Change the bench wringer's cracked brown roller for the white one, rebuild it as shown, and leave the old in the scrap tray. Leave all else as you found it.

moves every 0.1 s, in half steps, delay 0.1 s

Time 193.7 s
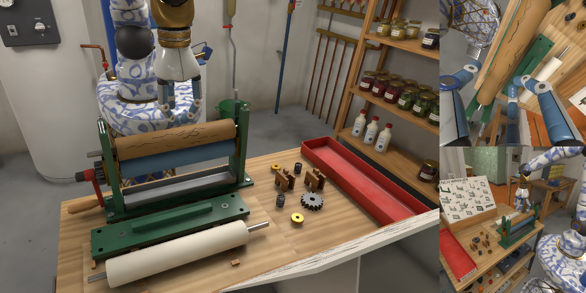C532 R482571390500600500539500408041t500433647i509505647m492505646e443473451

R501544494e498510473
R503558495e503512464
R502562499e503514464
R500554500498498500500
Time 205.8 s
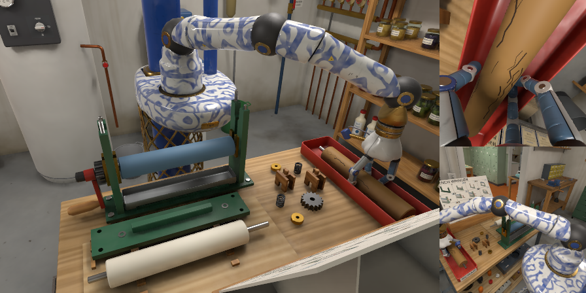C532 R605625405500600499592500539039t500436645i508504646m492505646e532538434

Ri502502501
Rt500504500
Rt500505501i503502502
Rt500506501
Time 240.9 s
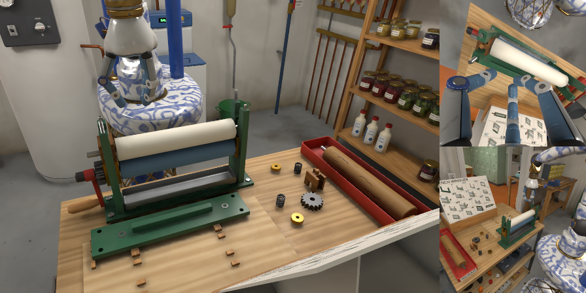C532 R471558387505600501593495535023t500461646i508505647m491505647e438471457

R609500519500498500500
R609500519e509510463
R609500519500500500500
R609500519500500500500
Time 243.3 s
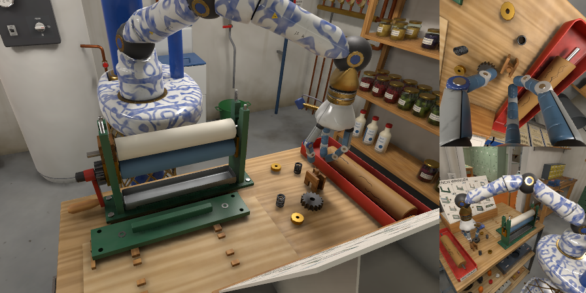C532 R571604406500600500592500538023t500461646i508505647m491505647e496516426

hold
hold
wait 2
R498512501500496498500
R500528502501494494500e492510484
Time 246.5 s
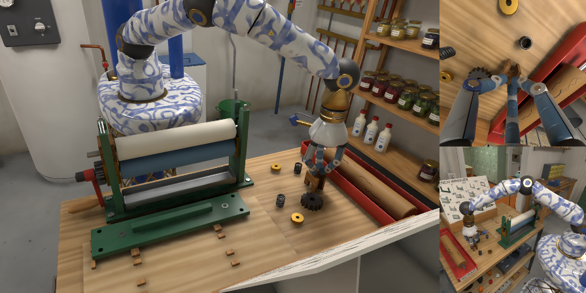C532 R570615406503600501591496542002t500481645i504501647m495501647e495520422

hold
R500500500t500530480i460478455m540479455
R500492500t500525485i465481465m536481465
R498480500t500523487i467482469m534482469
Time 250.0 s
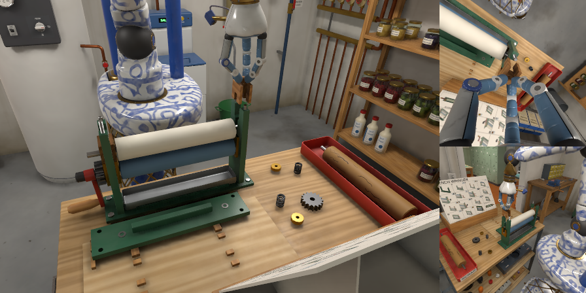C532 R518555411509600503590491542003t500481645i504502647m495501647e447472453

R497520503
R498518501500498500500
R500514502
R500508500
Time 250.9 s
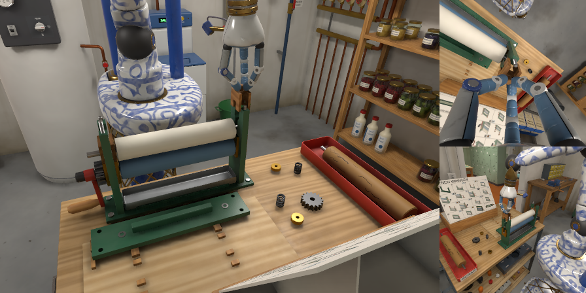C532 R517560412510599503589490545003t500481645i504502647m495501647e447472453

R500516500
R500528500
R498540500
R498548500e499510471
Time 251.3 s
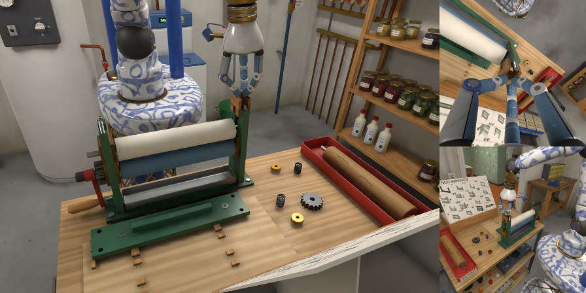C532 R518564412510599503589490545003t500481645i504502647m495501647e447473451

R500550500t500527484i464480463m537481462
R500544500t500530481i461478457m540479456
R500536500t500532478i459477451m542478451
R499528498
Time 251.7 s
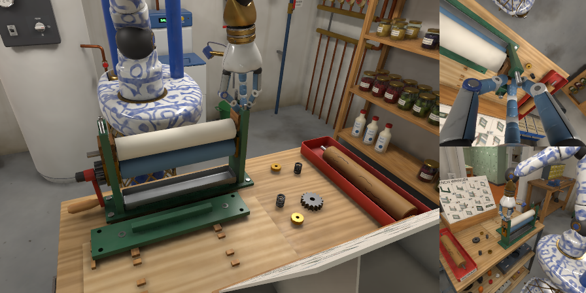C532 R518575412510599503589490545002t500482645i504502647m495501647e448475445

R499518498
hold
hold
hold
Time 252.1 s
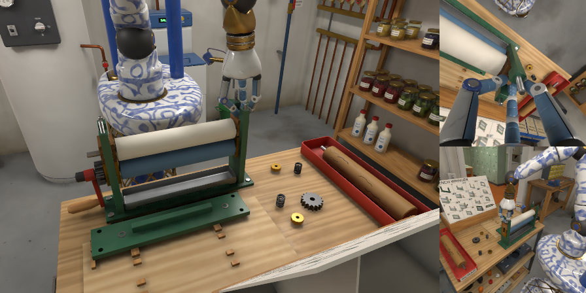C532 R518577412510599503589489545002t500482644i504502647m495501647e448476444

Rt500516491i470483472m531484471
Rt500483499i505503500m497504499
Rt500484498m496504500
Rt500484497m497504500
Rt500485501
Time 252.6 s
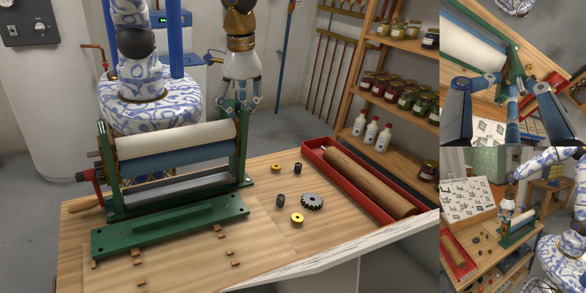C532 R518577412510599503589489545017t500467642i507505646m493504646e448476444

Rt500493503m497501501
Rt500499503i504498501m496501501
Rt500503502i505498502m495501502
Rt500503501i506497502m495501502
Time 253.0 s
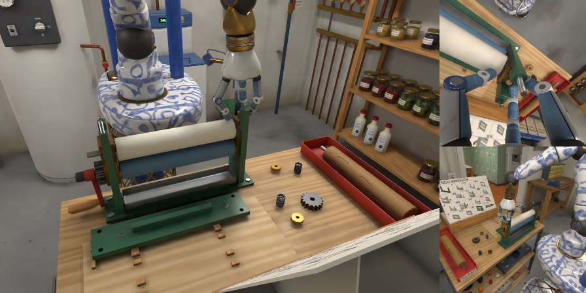C532 R518577412510599503589489545023t500461645i507506646m492505646e448476444

Ri507496502
Ri508496502m496500502
Rm497499501
Ri505499502m498499501
R498496501i502499500m499500500
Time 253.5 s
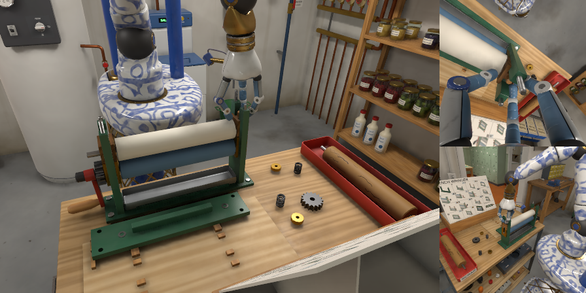C532 R518577412510599503589489545023t500462646i509504647m490505647e448476444

R498486501t500499500i500501500m500501500
R500466502t500498500i501501499m499501499
R500444500500502500500t500497500i501501499
R510424494501518502500t500497500i503501500m497501500
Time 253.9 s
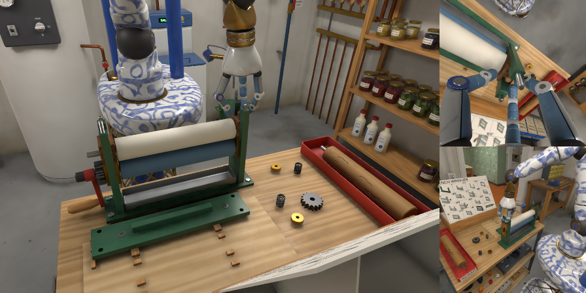C532 R518573412510599503589490545025t500462646i509506647m490506647e447475446

R526416486503532505500t500494500i508504500m492505500
R557444469503536505500t500489500i517509500m483510500
R581484454503538505500t500485501i525514500m476514500
R593518447503540505500t500487501i522513500m479512500
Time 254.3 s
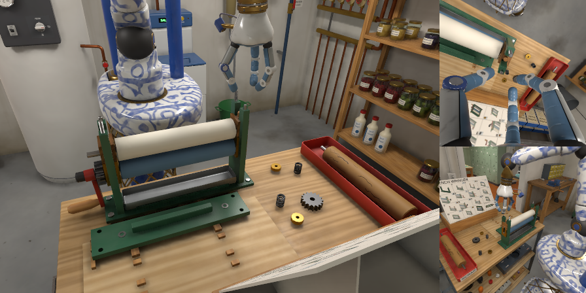C532 R526558407508600502597492524048t500452646i520512646m478513647e453478441

R591540450501540504500t500494500
R576562459499540504500t500499500
R564582466498538501500t500503500
R555592470498536501500t500504500i501500500
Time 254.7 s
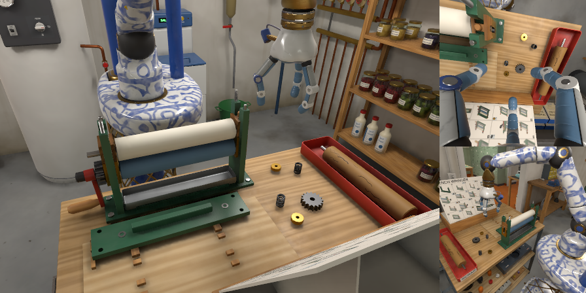C532 R542566399505600503600495497080t500443647i538522647m462522647e466488431

R550598473498536501500t500504500
R545600476498536501500t500504500
R543600478498536501500t500504500
R541602477497538503500t500505500
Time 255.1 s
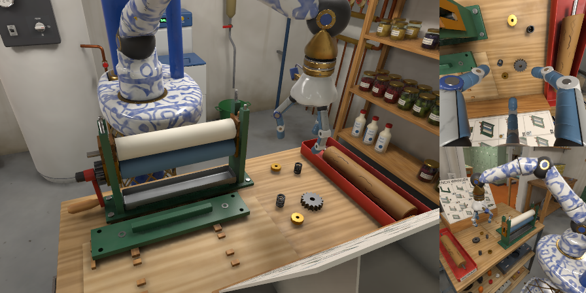C532 R554589392502600502595498468078t500448647i539522646m461523647e483504423

R538602479497536503500t500505500
R533600483498534501500t500505500
R526590488498530500500t500503500
R514564493498518500500
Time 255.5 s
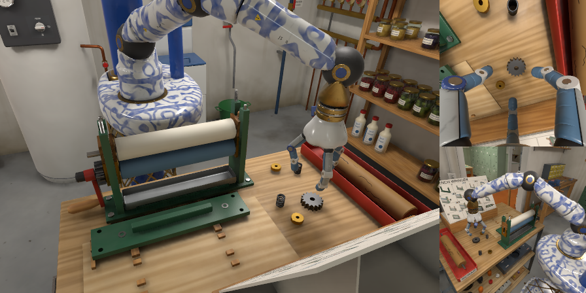C532 R561608388500600501584501446074t500454647i539522646m461523647e492517421

R505536497
R500516498
hold
hold
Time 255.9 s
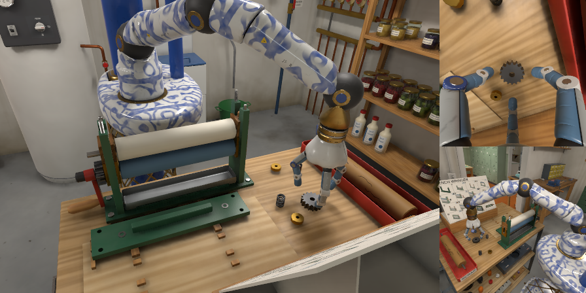C532 R563617387500600501580500440074t500455647i539522646m461523647e496523421

hold
hold
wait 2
R497508503t500505500i496498500m504497500
R497520503
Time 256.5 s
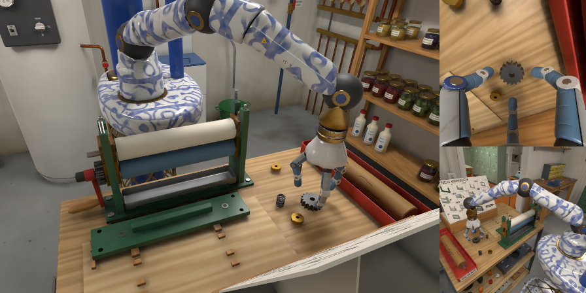C532 R563617387500600500580500440073t500455647i539522646m461523647e496523421

R497532503t500505500i496498500m504497500
R499536504t500505500i496498500m505498500e502520492
R500528502t500505500i496497500m505498500
R499518498t500505500i496497500m505498500
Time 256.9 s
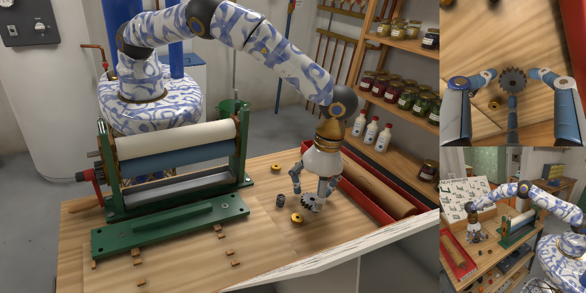C532 R563624388500600500580500440061t500462647i534520647m467519647e496526420

R498508500t500506500i496497500m504497500
Rt500506500i496498500m504497500
R500500500t500506500i496498500m504497500
Rt500506500i496498500m505497500
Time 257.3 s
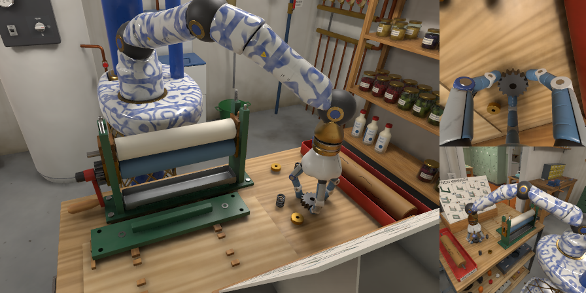C532 R562626388500600500580500440047t500470647i529516647m472516647e496527420

Rt500501500i496498500m505497500
Ri496498500m500500499
Rt500507498i494497499m507496498
Rt500518493i482490492m519489491
Rt500527488i472484484m531482483
Rt500528486i468481480m533480479
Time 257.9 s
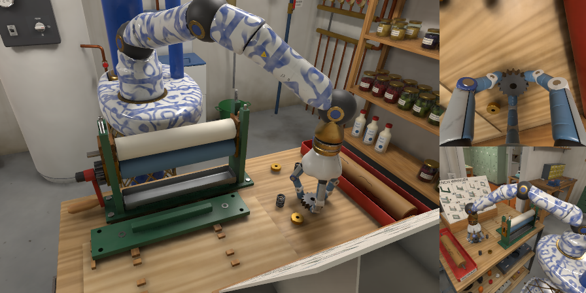C532 R563626388500600500580500440040t500474646i525515646m475515646e496527420

Rm533480480
hold
Ri469482481
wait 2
R500490500
R500476500
R498450500
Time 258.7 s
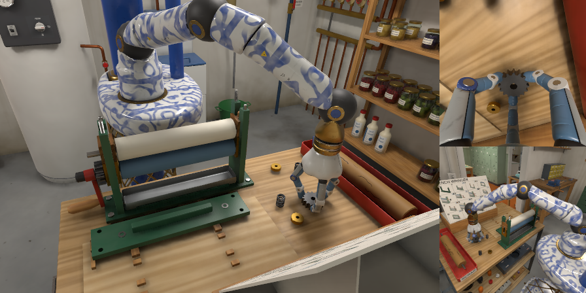C532 R563625388500600500580500440040t500474646i525515646m475515646e496527420

R496426501
R484406500
R469400501
R459398500
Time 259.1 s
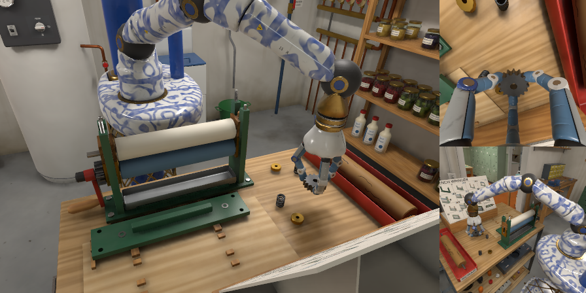C532 R560608388500600500580500440040t500474646i525515646m475515646e493518421

R455398499
R453400499
R451402500
R442406500e444444517
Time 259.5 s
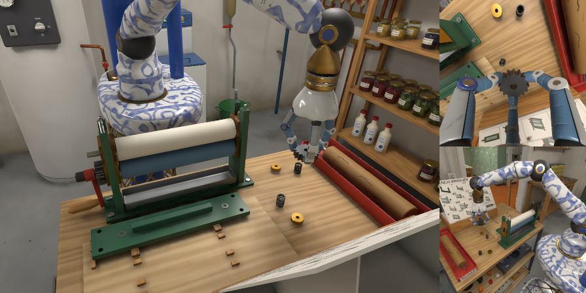C532 R550586388501600500580499440040t500474646i525515646m475515646e482502425

R434412500
R426418498t500526487m532479480
R422422497
R416428498
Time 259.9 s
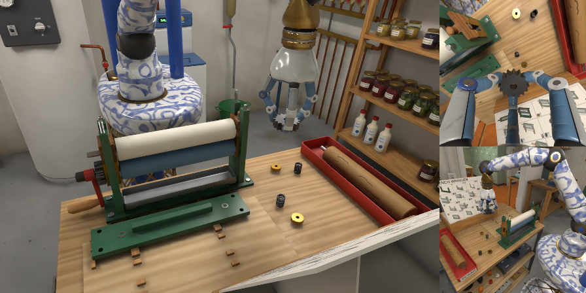C532 R534566387501600499580499440040t500474646i525515646m475515646e466487431

R410438498
R402456498
R395474499
R391484498
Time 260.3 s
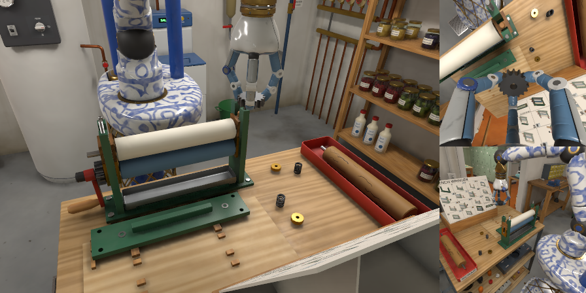C532 R516557386501600499580499440040t500474646i525515646m475515646e457480438

R391486498
R391488498
R389490497
R389490497
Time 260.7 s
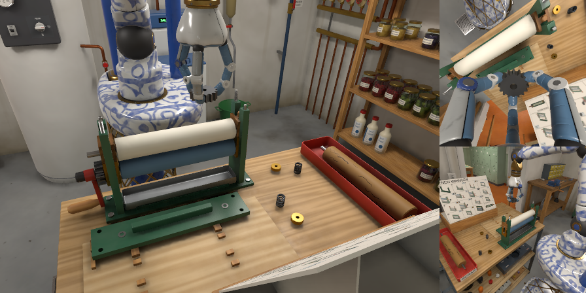C532 R489554385500600499580499440040t500474646i525515646m475515646e445472452

R391488498
R393488498502502500500
R391490498502502499500
R391498492504500493500
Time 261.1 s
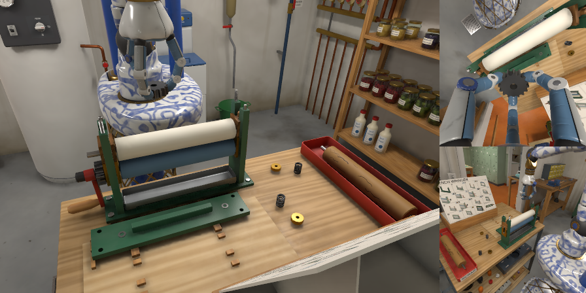C532 R465552385501600500580499440040t500474646i525515646m475515646e441470460

R390506485508500483500
R392518478514500468500
R396528470519500457500
R405540466521500448500e412542404
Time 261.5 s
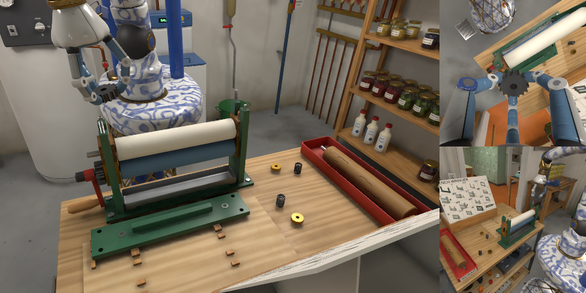C532 R443555380523597510578487439040t500474646i525515646m475515646e433473452

R417550467525500440500
R436556474526500436500
R457562481526500436500
R476564490523500440500
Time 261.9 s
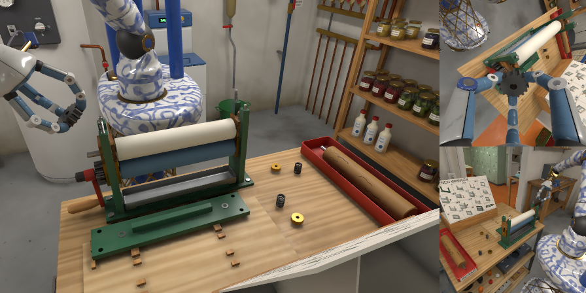C532 R430566374564572528567466434040t500474646i525515646m474515646e410490430

R486564497523502442500i470480481
R494562499525502442500
R498562500522500444500
R502562500522500446500
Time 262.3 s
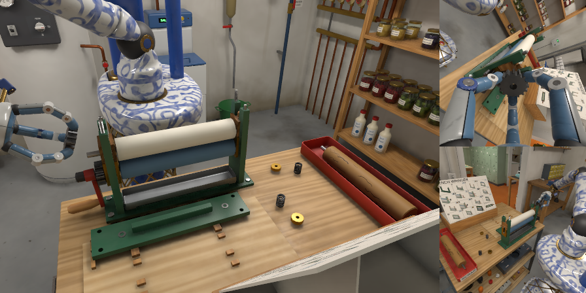C532 R428577374585538537551454428040t500474646i525515646m475515646e397508419

R502556500521500449500
R502542500515500463500
R504526501510502478500
R503512503505502489500e488532499
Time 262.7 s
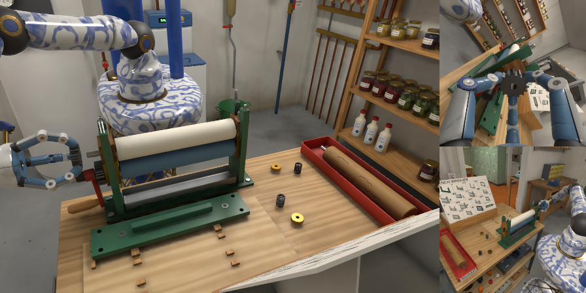C532 R429588374592502539535450421040t500473646i525515646m475515646e389536412

Re491512504
hold
R500498500
hold
hold
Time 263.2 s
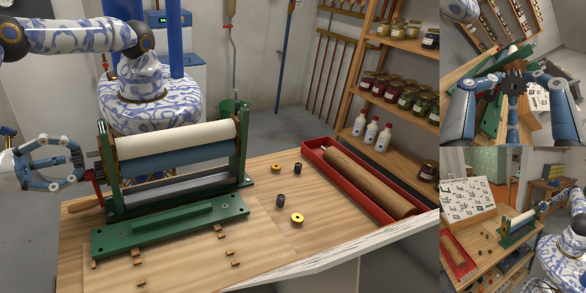C532 R429588374592500539534450420040t500473646i525515646m475515646e388538412

hold
R503498503
R504498507498500501500
R508498510
R512498509498502501500
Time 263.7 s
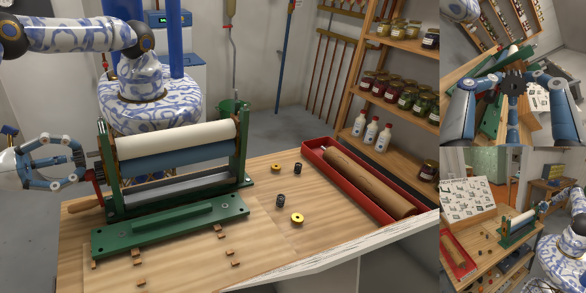C532 R430588375592501539534449421040t500473646i525515646m475515646e388537412

R515498508
R513498507
R511498505
R508498502
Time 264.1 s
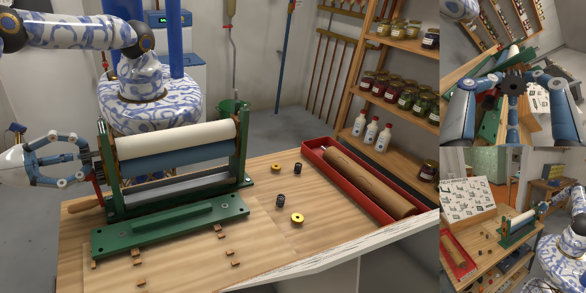C532 R433588377593502538534449421040t500473646i525515646m475515646e388534413

hold
hold
hold
R503498503
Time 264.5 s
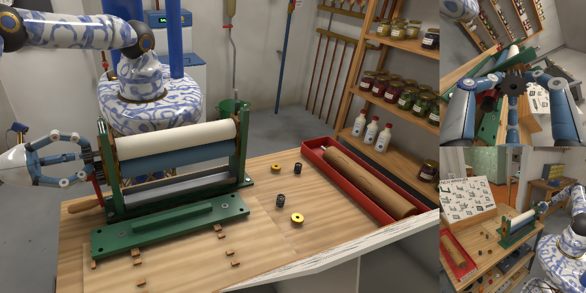C532 R433588377592502538534449421040t500473646i525515646m475515646e388533413

R507498504
R513498505
R517498506
R513498505
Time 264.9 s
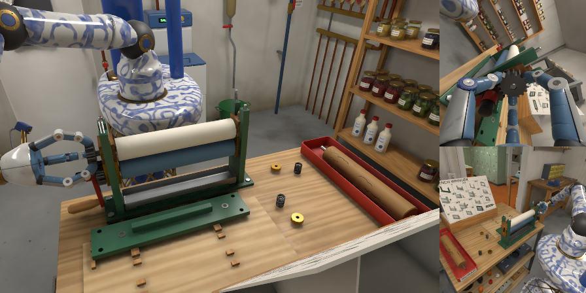C532 R436588378592502538534449421040t500473646i525514645m474514646e388532413

R507498504
hold
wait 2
Rt500489500i507504500m496502500
Rt500485500i509505500m490506500
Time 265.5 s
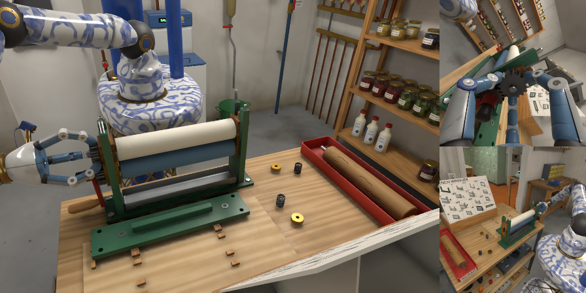C532 R437588378592502538534449421040t500473646i524514645m474514646e388531414

Rt500485499i509506499
Rt500487499i510507499m490507499
R500502500t500497500i506504501m495504500
Rt500502501i503501501m499501500
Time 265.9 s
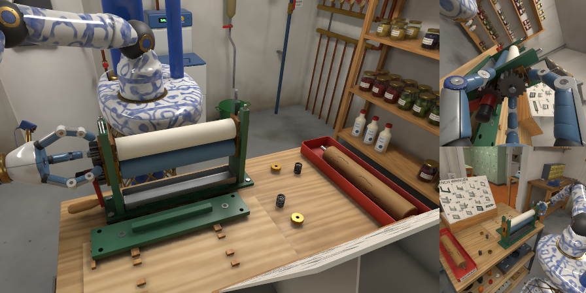C532 R437588378592502538534449421066t500457645i533520645m465520646e388531414

Ri500499502m501499501
Ri499499501
hold
Rm501500500
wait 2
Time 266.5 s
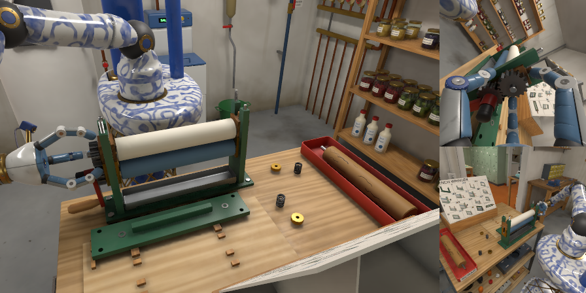C532 R437588378592502538534449421067t500459646i536521647m464521647e388531414

R495500497
R485500492
R472498487
R465494485499500504500
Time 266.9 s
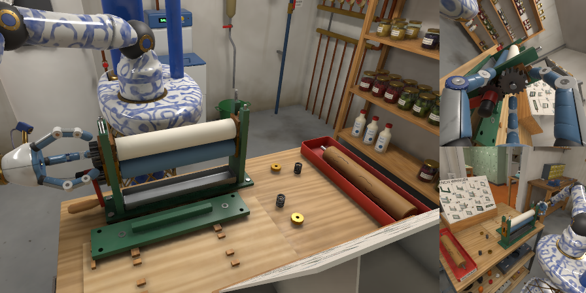C532 R434588377592502538534449421067t500459646i536521647m464521647e388532413

R466478486493500519500
R476456488485500537500
R487440495479500551500
R498432500477500558500
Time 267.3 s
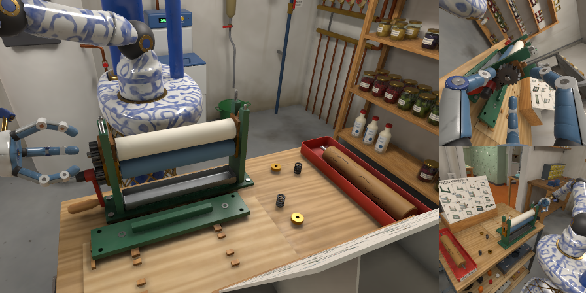C532 R428582374590523537543450425067t500459646i536521647m464521647e389526415

R504428501476500562500
R509428504476498562500
R519430507476498564500
R530432512474500566500
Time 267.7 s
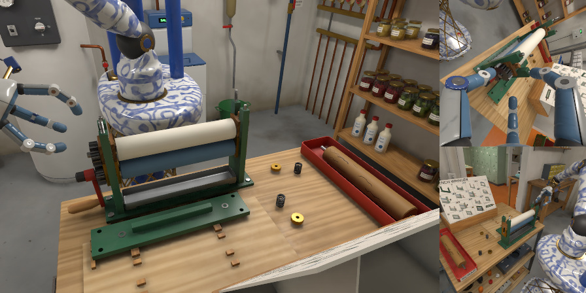C532 R429569374569566529564462433067t500459646i536521647m464521647e403496426

R551436521474500566500
R569442529474498566500
R587450532474496562500
R597460532477492552500
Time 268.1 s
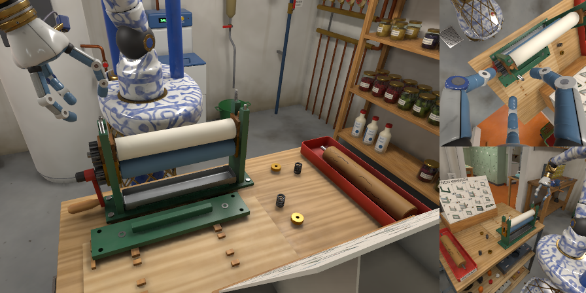C532 R443555380523597509579487440067t500459646i536521647m464521647e432473452

R602472527482484539500
R606484520489476528500
R608496512494468517500
R607504508497460505500
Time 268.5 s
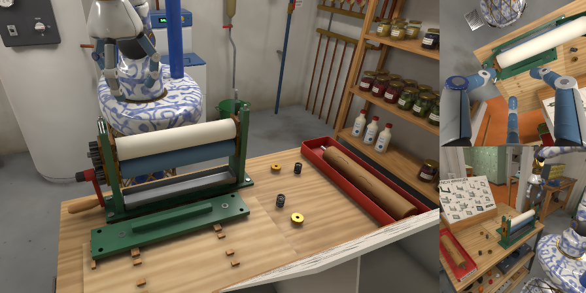C532 R465552385500600500589500455067t500459646i536521647m464521647e441470460

R606508505500458500500
R606510504500458498500
R606512504500456498500
R606510504500456500500
